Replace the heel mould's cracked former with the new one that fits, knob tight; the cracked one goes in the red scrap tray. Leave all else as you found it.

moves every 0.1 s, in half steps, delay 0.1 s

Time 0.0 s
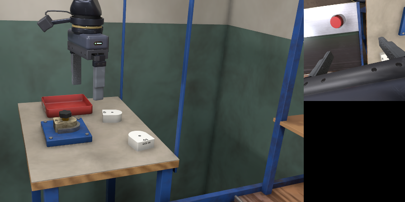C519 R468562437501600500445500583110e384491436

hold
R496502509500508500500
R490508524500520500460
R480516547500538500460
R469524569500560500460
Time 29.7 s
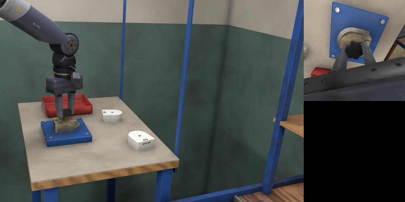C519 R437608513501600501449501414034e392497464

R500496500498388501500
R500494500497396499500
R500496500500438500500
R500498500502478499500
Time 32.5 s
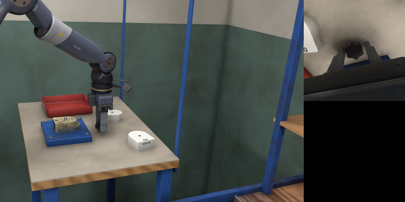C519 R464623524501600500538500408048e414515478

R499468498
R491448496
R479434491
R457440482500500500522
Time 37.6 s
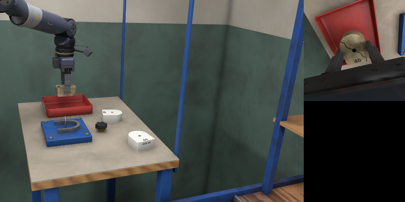C519 R423606569501600499542499409055e392517497

R499508498500498500500
R501498497
hold
hold
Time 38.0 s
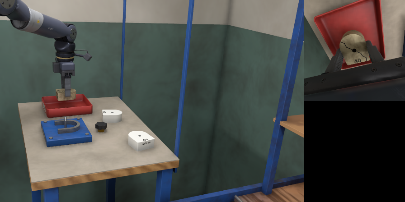C519 R423609570501600500542500409055e393519498

hold
R500496496
R500494496
hold
hold
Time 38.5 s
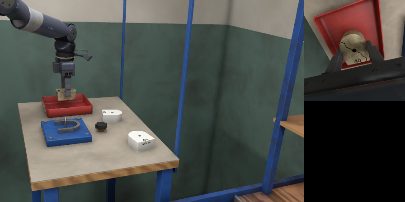C519 R423609570501600500542500409055e393518498

hold
R498512496
R498528496
R499540498
R501544497
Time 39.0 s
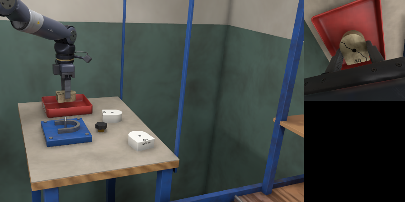C519 R423612570501600500542500409055e393519499

R501536497
R501520497
hold
hold
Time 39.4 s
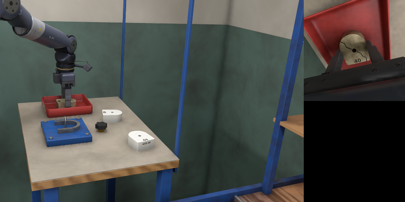C519 R424620570501600500542500409055e394522501

R499500498500500500515
hold
hold
hold
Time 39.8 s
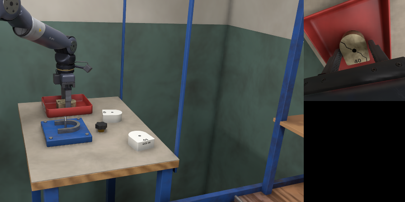C519 R423620570500600500542500409070e394522501

R499494498
R499474498
R504456495
R530452484500506500500
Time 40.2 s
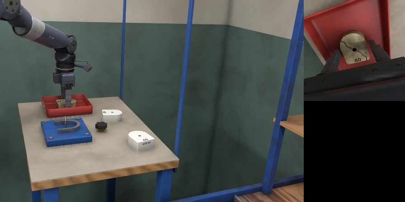C519 R423618570501600500542500409070e394522500

R562460472500510500500
R586476461500514500500
R597492457500516500500
R601498455502516499500
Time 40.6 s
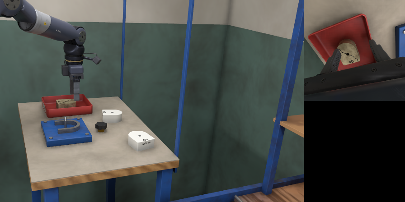C519 R435610565501600500536500407070e399519496

R603498454500516500500
R603498454500516500500
R597500457500516500500
R575504467502512499500
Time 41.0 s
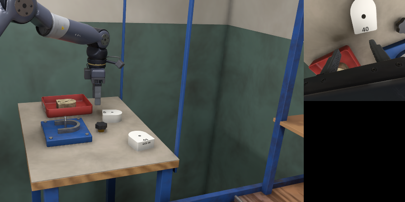C519 R458610556500600500524500403070e410523492

R550506475501508497500
R523504488499504498500
hold
hold
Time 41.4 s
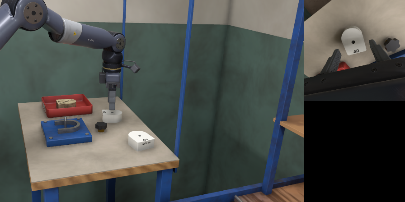C519 R470611550501600500518500402070e416526491

R499498498
R499500498
R500518500
R501536502500498500500
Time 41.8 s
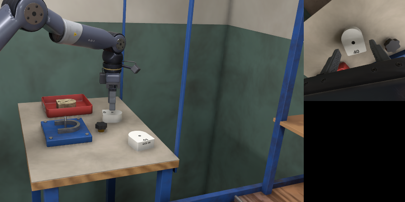C519 R470612551501600500518500402070e416527491

R502542499
R499534498
R499520498
hold
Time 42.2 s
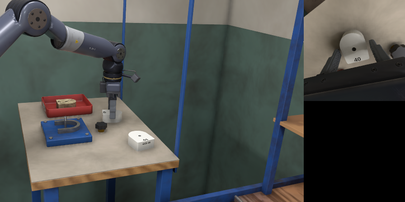C519 R470621551501600500519500402070e418530493

hold
R499498498502500499460
R499498498502500499460
R501498497500500500460
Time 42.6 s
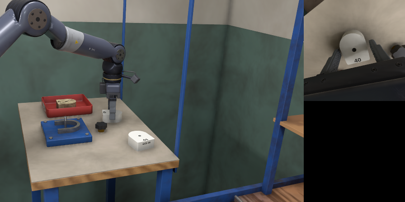C519 R470621551501600500519500402065e418530493

R501498497500500500460
R499498498500500500490
R499498498500500500490
R499498498500500500490
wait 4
R498480496
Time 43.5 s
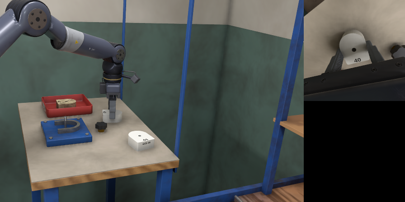C519 R470621551501600500519500402055e418530493

R496460493
R486440482500498500500
R472434469500494500500
R457448453500492500500
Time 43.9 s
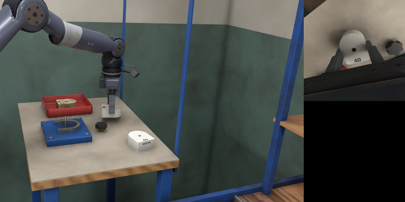C519 R469614549501600500519500402055e416526490

R444466437500490500500
R436480427501488502500
R435486426499488503500
R435490426498488501500
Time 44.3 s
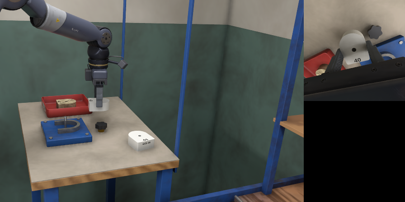C519 R458606537501600501527501404055e406511480

R434492427500488500500
R434492427500488500500
R438490431498488501500
R453492446498492501500
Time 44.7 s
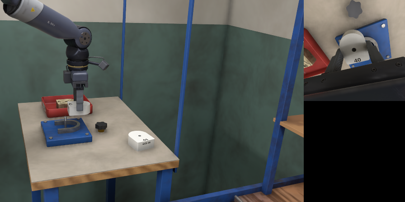C519 R443604521501600501535500406055e396500468

R470496464500496500500
R486498482
R494498494500498500500
hold
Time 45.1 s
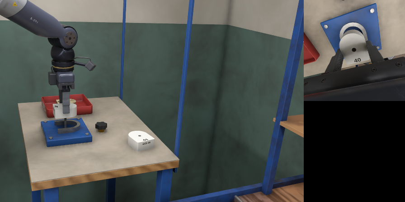C519 R436603513501600500539500408055e390496462

hold
hold
hold
R500498500
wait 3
R502502499
R500504500
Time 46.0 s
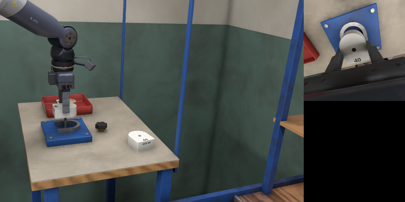C519 R436603513501600500540500408055e390496462

R499506498
R499508498
R501510497
R499510498
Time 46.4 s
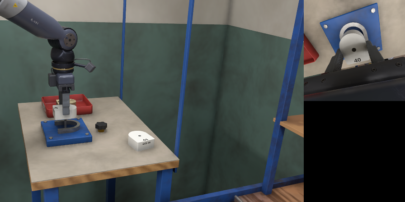C519 R436605513501600500540500408055e390496463

R499508498
R499508498
R501508497
R501508497
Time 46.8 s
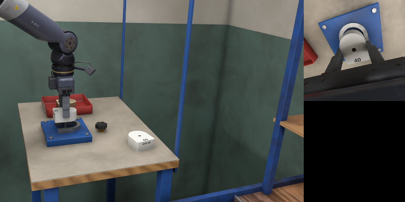C519 R436608513501600500540500408055e391497464

R500508500
R500510500
R499510498
R499508498
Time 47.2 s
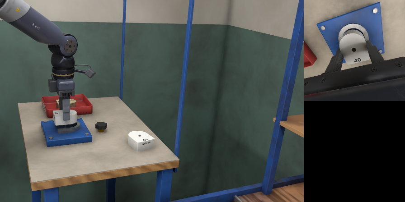C519 R436610513501600500540500408055e392498465

R499508498
R499508498
R499508498
R499508498
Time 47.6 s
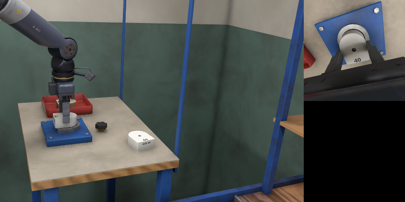C519 R436612513501600500540500408055e393498466

R501508497
R501508497
R499510498
R499510498
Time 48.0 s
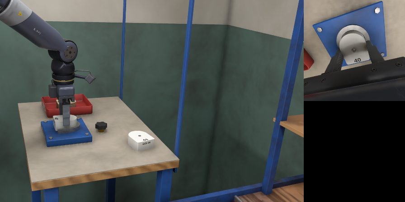C519 R436614513501600500540500408055e394499467

R499506498
hold
hold
R499498498
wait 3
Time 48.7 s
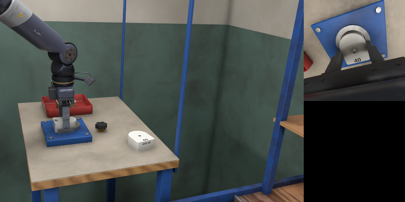C519 R436616513501600500540500408055e395499467

R502500499500500500512
hold
hold
R499498498
R499492498
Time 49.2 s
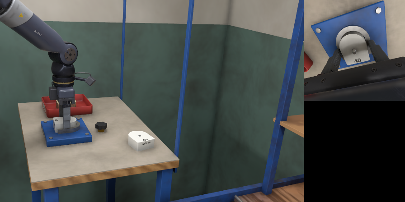C519 R436616513501600500540500408067e395499467

R499478498
R503462501
R511446503
R527446508
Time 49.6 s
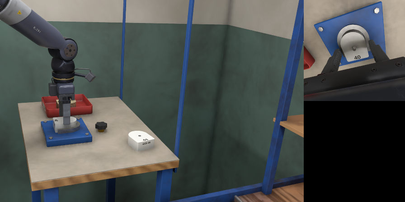C519 R436611513501600500540500408067e393498466

R553466519500502500500
R577486529500504500485
R588498533
R585508532500502500500
